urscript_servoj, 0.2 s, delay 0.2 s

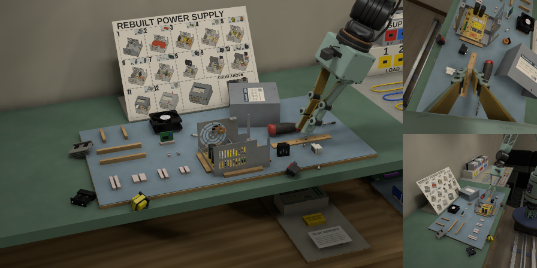R joints -24 35 122 87 12 -136, 706 370 66, 27 34 -90, 94 -30 17, 14. Torso joints 67. Base. Camera -223 1558 816, 67 -59 -46, -67 -74 -3
servoj([-0.4122, 0.6062, 2.1212, 1.5230, 0.2039, -2.3687])
rq_move(235)
set_torso([0.067])
set_base([0.000, 0.000, 0.0000])

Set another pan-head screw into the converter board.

servoj([-0.3931, 0.6211, 2.1316, 1.6778, 0.2482, -2.5780])
set_base([0.000, 0.000, -0.0001])
